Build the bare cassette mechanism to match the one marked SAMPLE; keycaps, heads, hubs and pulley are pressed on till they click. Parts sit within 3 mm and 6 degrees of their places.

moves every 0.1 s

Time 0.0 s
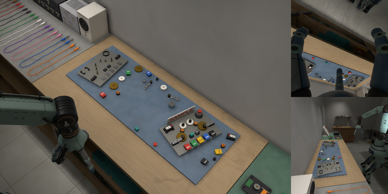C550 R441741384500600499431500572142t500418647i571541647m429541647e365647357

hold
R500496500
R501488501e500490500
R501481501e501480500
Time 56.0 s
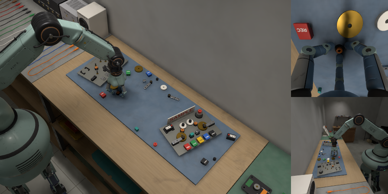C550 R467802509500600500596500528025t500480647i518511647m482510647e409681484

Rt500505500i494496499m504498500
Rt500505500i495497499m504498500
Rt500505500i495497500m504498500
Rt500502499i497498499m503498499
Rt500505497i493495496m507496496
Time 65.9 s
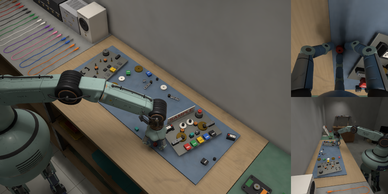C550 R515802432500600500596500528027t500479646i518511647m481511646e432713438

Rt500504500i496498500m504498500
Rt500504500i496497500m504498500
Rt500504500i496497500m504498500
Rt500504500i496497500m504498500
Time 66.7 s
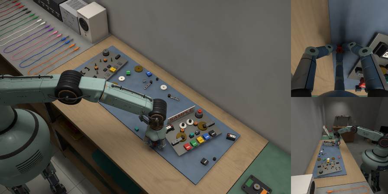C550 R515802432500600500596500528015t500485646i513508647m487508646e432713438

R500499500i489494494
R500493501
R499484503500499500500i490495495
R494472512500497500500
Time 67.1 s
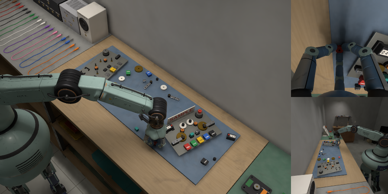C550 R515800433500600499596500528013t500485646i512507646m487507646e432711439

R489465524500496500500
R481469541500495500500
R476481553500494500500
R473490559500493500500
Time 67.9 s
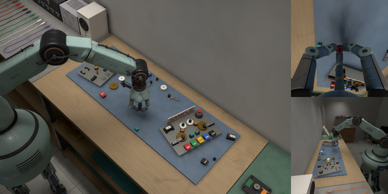C550 R495786475501600499588500548013t500485646i512507646m487507646e419683463

R472500561501490500500
R472500561500490501500
R472500561500490501500
R473500562501490500500
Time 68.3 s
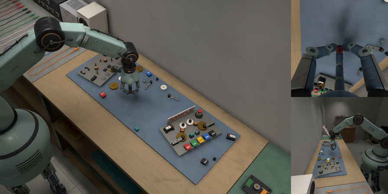C550 R483786502501600499580500560013t500485646i512507646m487507646e412680477

R473500561501490500500
R472500561500490501500t500508496i491494495
R472500560500490501500
R472501560501490500500
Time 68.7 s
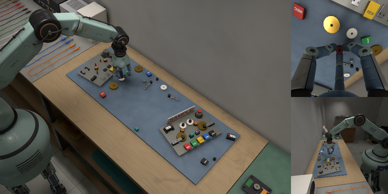C550 R471786528500600499570501572013t500485646i513507646m487507646e405681490

R472500561501491500500
R473500560501491500500
R473500561501491500500
R473500560500493500500
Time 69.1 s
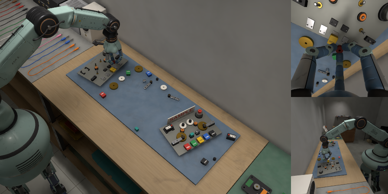C550 R459786555501600499559500581013t500486646i513507646m488508646e399687503

R473500560500493500500
R475501555501494501500
R478502547501496501500
R485505533501497500500
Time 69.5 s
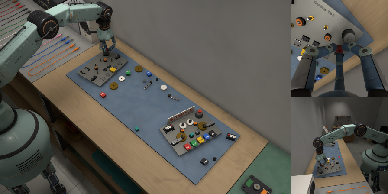C550 R448786578500600499552501585013t500486646i513507646m488508646e394700514

R491507519
R497505507
hold
hold
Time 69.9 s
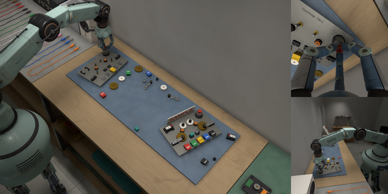C550 R446788583501600500551500586013t500486646i513507646m488508646e393705517

hold
hold
R501501499
R501502499i490495495m509493495
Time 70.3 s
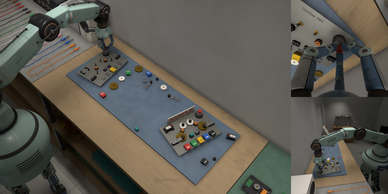C550 R446788583501600500551500586013t500486646i513507646m488508646e394705517

R501504499
R500505499
R500505499
R500505500
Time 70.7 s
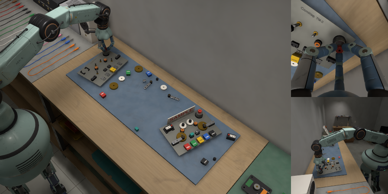C550 R446790583501600500551500586013t500486646i512507646m487507646e394705517

R500505500
R500504500
hold
R500501500
hold
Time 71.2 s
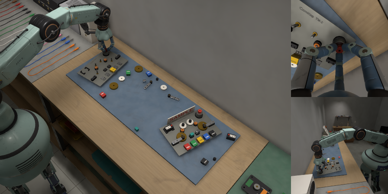C550 R446791583501600500551500586013t500486646i512507646m487507646e394706517

Ri491493495m510495495
Rt500506497i493495496m508496496
Rt500502499i498498499m503499499
Rt500499500i501501500m499500500
Rt500497500i502502500m497501500
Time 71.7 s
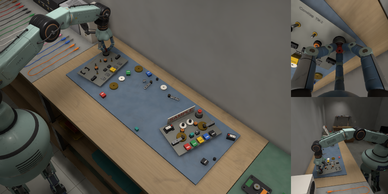C550 R446791583501600500551500586015t500485646i513508646m487508646e394706517

Rt500496500i503502500m496501500
Rm497501500
Ri502501500m498501500
Ri502501500m499501500
R500499500t500499500m499501500
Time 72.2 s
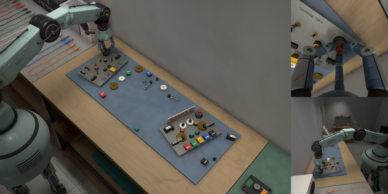C550 R446792583501600500551500586022t500481646i516510646m483509646e394706517

R500494500m499501500
R500490500
R500489500
R499491500
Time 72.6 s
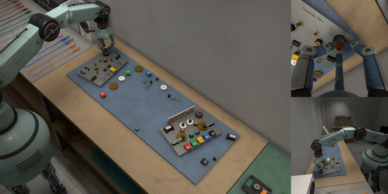C550 R446788583501600500551500586024t500480646i517510646m482510646e394704516

hold
R500499500
hold
hold
Rt500503500i496498500m504499500
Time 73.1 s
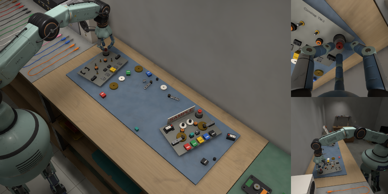C550 R446787583501600500551500586024t500480646i517510646m482510646e393704516

hold
Rt500503500i496498500m504498500
Rt500503501i496497500m504498500
Rt500503501i496497500m504498500
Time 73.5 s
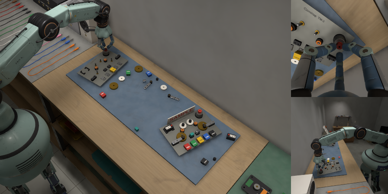C550 R446787583501600500551500586016t500483646i513508646m486508646e393704516

Rt500504500i496497500m504498500
Rt500505500i496498500m504498500
Rt500505500i496498500m504497500
Rt500505500i496498500m504497500
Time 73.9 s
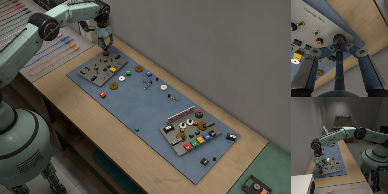C550 R446787583501600500551500586004t500490647i508505647m491505647e393704516

Rt500505500i495497500m504497500
Rt500505500m504498500
Rt500502499i497499499m502499499
R500501500t500505498i494496497m506497497
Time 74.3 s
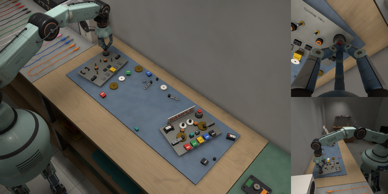C550 R446787583501600500551500586000t500492647i507504648m493504647e393704516

R500504500i493496496m507496496
R500506500t500505498
R500507500
R500508500t500506497i492495496m508496496
